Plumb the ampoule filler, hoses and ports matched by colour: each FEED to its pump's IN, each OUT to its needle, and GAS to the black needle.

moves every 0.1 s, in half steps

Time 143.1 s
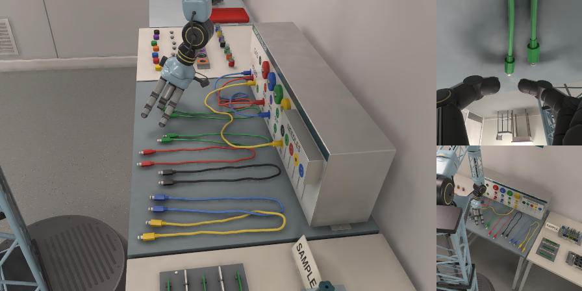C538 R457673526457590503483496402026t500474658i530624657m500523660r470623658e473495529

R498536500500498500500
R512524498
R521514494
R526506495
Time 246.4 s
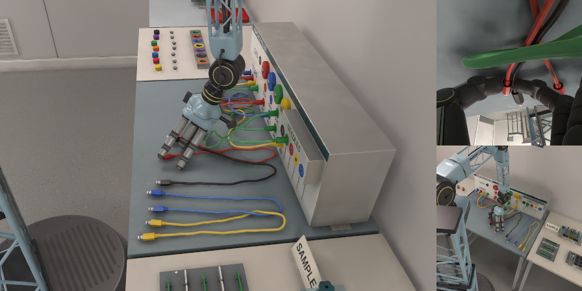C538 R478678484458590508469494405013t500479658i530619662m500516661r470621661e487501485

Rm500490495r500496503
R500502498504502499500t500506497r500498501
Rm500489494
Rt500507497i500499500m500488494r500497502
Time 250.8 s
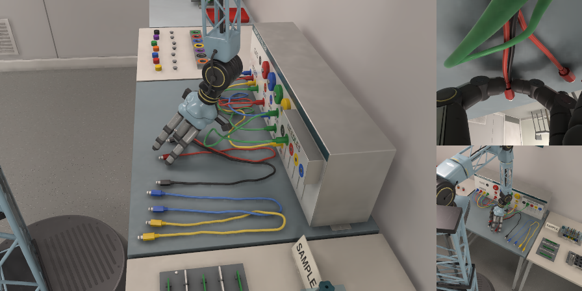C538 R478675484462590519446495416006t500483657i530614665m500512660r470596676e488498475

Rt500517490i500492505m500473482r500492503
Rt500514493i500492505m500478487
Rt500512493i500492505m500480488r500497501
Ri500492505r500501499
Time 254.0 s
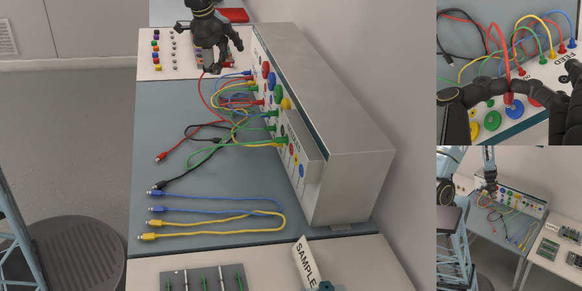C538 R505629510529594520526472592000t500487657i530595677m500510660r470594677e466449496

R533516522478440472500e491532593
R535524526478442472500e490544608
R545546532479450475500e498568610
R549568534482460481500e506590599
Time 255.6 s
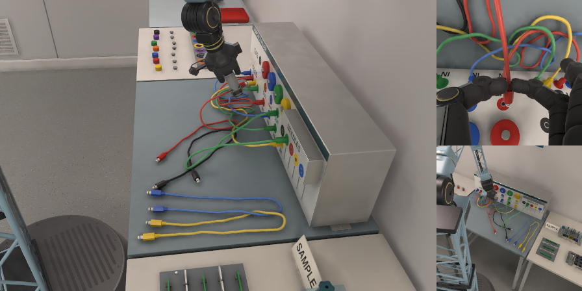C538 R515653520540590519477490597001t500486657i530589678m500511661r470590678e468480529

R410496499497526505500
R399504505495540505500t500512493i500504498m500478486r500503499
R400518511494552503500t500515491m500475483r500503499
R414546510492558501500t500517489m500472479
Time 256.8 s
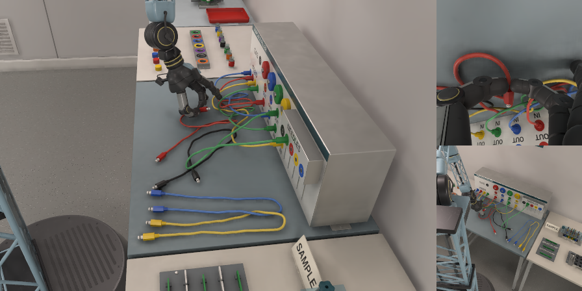C538 R487676521541591491540490591000t500487657i530601673m500511661r470595676e451503561

hold
R500514502i500497502m500464470
Rt500514490i500504499m500475481r500509496
Rt500499498i500510494m500495494r500517491
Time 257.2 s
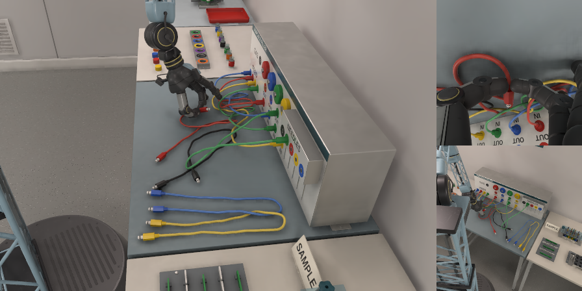C538 R487677521541591491540490591001t500487657i530604672m500511661r470599674e451503560

Rt500490500i500513492m500510499r500526483
Rt500489501i500510493m500512500r500521485
R500506502t500489502i500510493m500512501r500514489
Rt500495501i500510492m500506501
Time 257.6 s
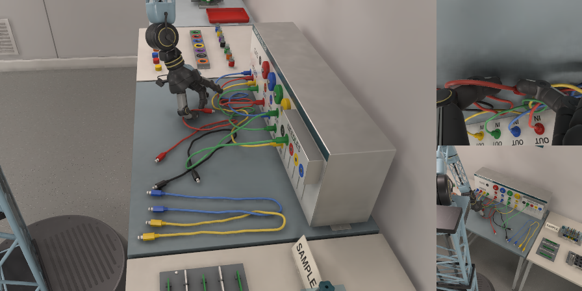C538 R487678521541591489540494591023t500476658i530619662m500522660r470623658e449505563

Ri500510492m500501500
R502502502t500501500i500510491
Rt500501500i500504496r500501499
Ri500499501m500499500
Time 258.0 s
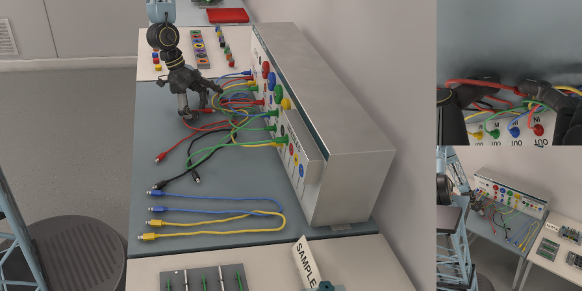C538 R487678522540591487540495592023t500476658i530627655m500522660r470624657e447506564

hold
R500502500
Ri500499500
Ri500499501
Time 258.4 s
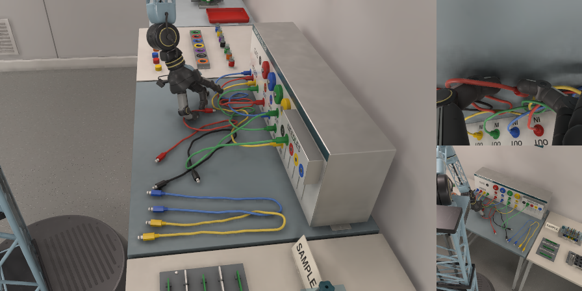C538 R488678522540591487540495592022t500476658i530625657m500522660r470625657e447506565

Ri500498502
Ri500497502
Ri500498501
Ri500500499
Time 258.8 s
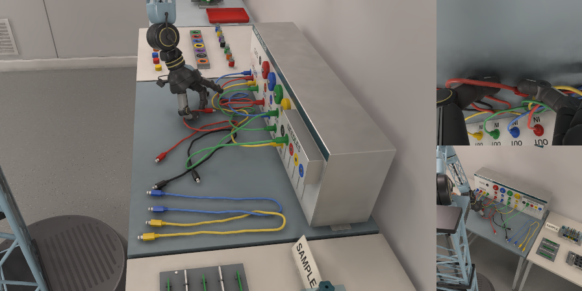C538 R488678522540591487540495592022t500476658i530624657m500522660r470625657e447506564

Ri500501499
hold
Ri500501499
Ri500498502
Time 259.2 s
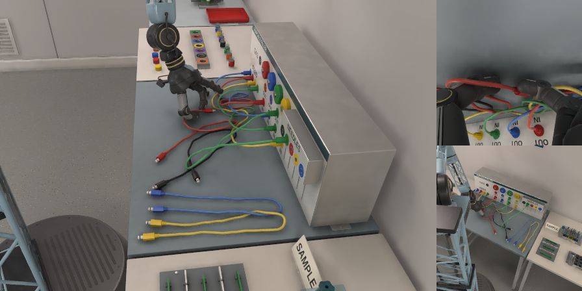C538 R487678522540591487540495592022t500476658i530625656m500522660r470625657e447506564

hold
Ri500499501
Ri500498502
Ri500499501
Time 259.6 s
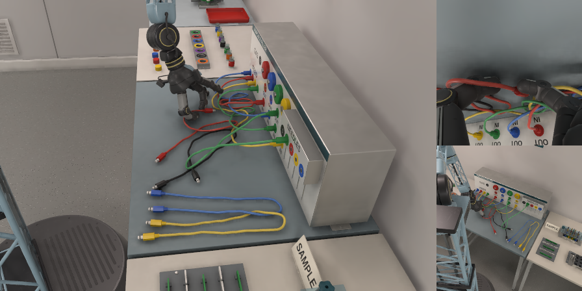C538 R487678522540591487540495592022t500476658i530625657m500522660r470625657e447506564

hold
hold
hold
hold
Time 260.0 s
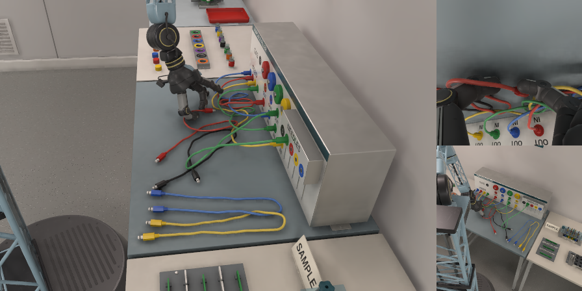C538 R487678522540591487540495592022t500476658i530625657m500522660r470625657e447506564

hold
hold
hold
hold
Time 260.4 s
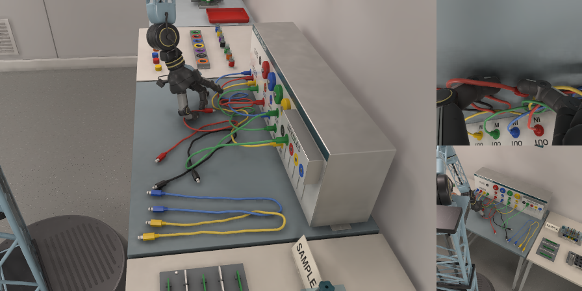C538 R487678522540591487540495592022t500476658i530625657m500522660r470625657e447506564

hold
hold
hold
hold
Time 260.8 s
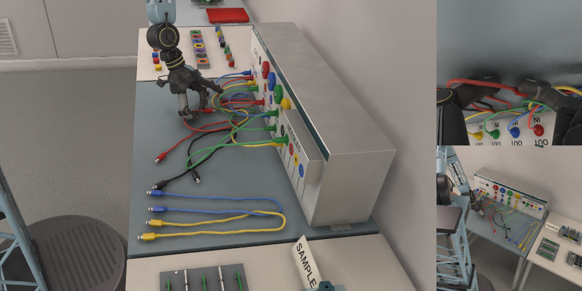C538 R487678522540591487540495592022t500476658i530625657m500522660r470625657e447506564

hold
hold
hold
hold
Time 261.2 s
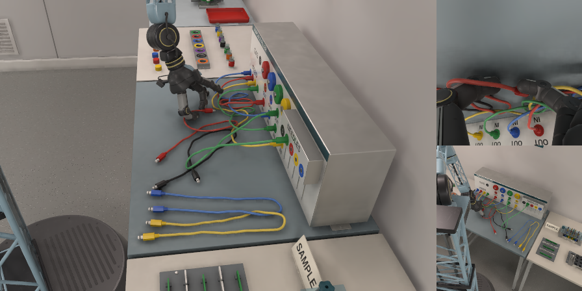C538 R487678522540591487540495592022t500476658i530625657m500522660r470625657e447506564

Ri500499502
hold
hold
R500486500t500498500i500497502m500502500
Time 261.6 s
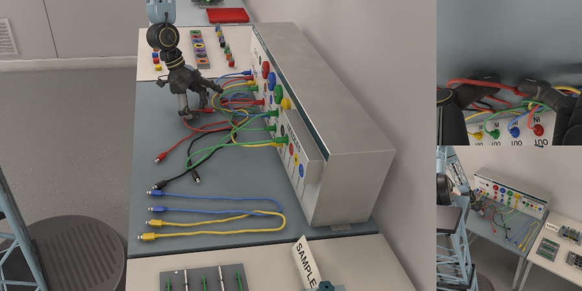C538 R487678522540591487540495592022t500476658i530624658m500522660r470625657e447506564

R500470500i500497503
R498452500i500502498
R494442501i500503497
R491448506i500505496
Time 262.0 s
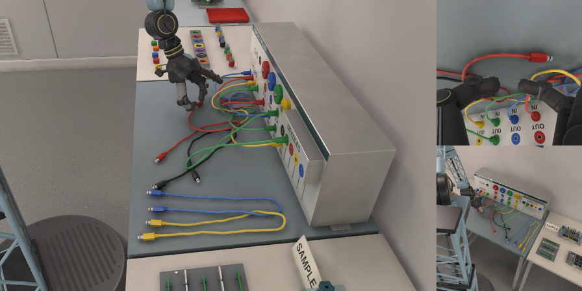C538 R487667522540591487540495592026t500474658i530620661m500524660r470625657e445496564

R487464507i500505496
R491482504
hold
hold
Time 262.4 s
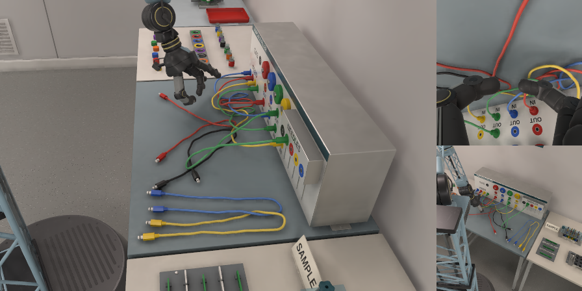C538 R485664523540591487540496592026t500474658i530625657m500524660r470625657e443491565

hold
hold
hold
hold
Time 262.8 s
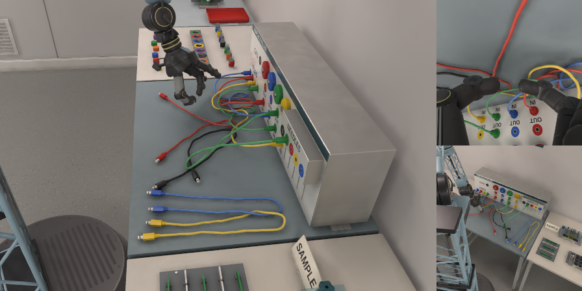C538 R485664523540591487540496592026t500474658i530625657m500524660r470625657e443491565

hold
hold
hold
hold
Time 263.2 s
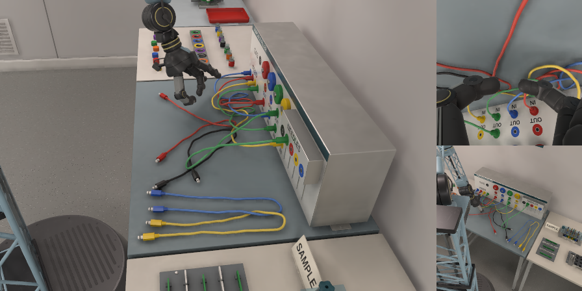C538 R485664523540591487540496592026t500474658i530625657m500524660r470625657e443491565

hold
hold
hold
hold
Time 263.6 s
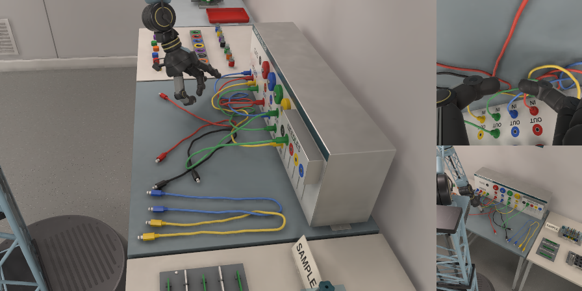C538 R485664523540591487540496592026t500474658i530625657m500524660r470625657e443491565

hold
R495498505506510501500
R489498508513524504500
R484500511522542506500
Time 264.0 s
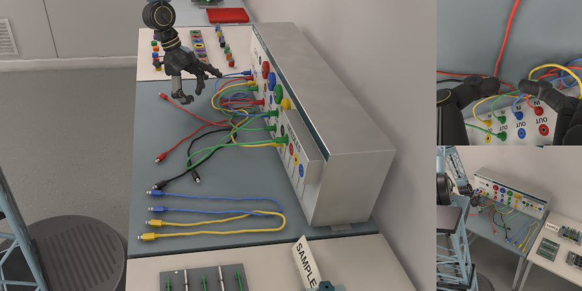C538 R483664524537592488551491585026t500474658i530625657m500524660r470625657e445489562

R481500516528556507500
R479500518532566510500
R477500519533574514500
R479498516531580514500
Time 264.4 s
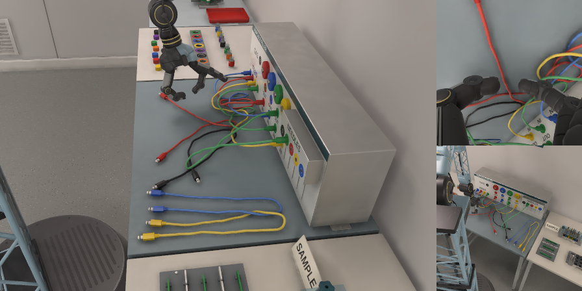C538 R478664528525597493588480544026t500474658i530625657m500524660r470625657e459483545

R480500514530582517500
R481500516528582517500
R480500514524582520500
R480500512521584523500
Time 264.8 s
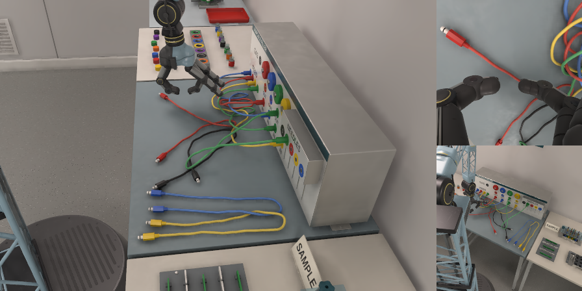C538 R473664531510600500597490480026t500474658i530625657m500524660r470625657e471480525

R480500514519584523500
R480500514515584524500
R482500514511584524500
R480502514507582527500
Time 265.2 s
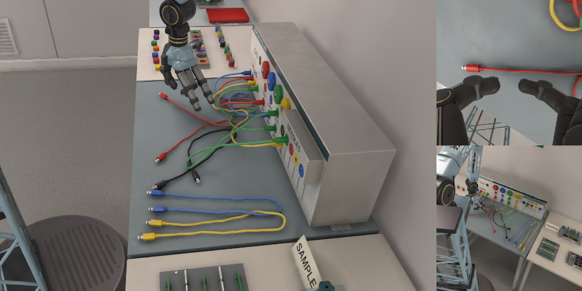C538 R469664535495600508565509424026t500474658i530625657m500524660r470625657e476481512

R479502516503582528500
R481500516499580529500
R481498516497576527500
R483498515495570527500
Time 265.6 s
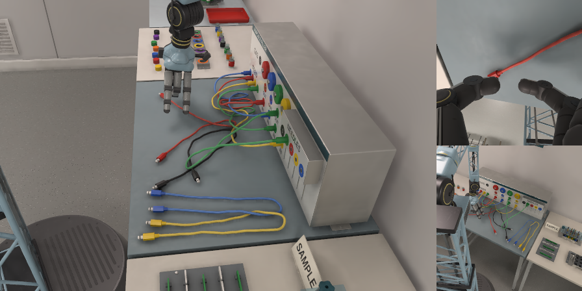C538 R464664538480597515507516402026t500474658i530625657m500524660r470625657e472481522

R480500514493566528500
R481500516489566529500
R477500519487566531500
R477502517487558529500
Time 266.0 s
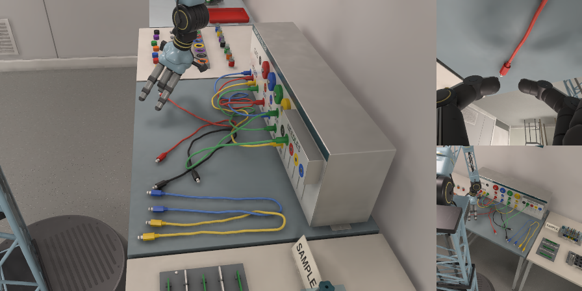C538 R459664542468592520455504411026t500474658i530625657m500524660r470625657e466485536

R480502514490544520500
R488500510492528514500
R493500503497512507500
hold
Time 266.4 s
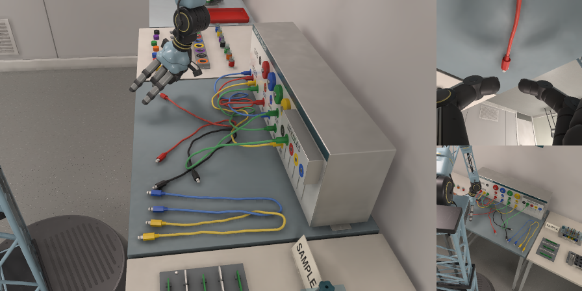C538 R457664544464591522440495420026t500474658i530625657m500524660r470625657e464487540

hold
R500518502e501516506
R499538504e504538509
R497552507e509552506
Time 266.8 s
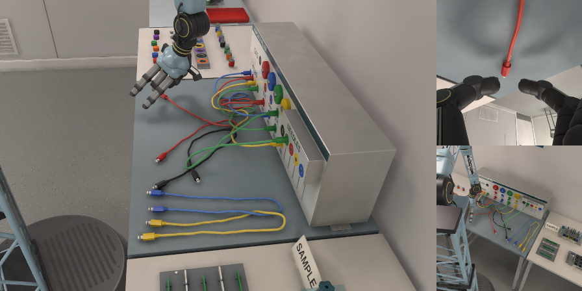C538 R457669545463590522441496420026t500474658i530625657m500524660r470625657e465492541

R498556509
R497546507
R496530503
R498514502
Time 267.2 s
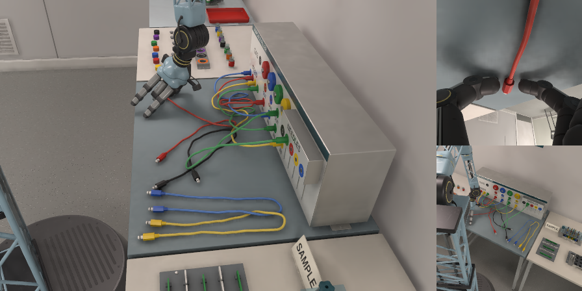C538 R456678546463590522441495420026t500474658i530625656m500524660r470625657e467501541

hold
Ri500499501
hold
Rt500502500m500498500
R500502500t500505500m500495500
R500504500502500502500m500495500
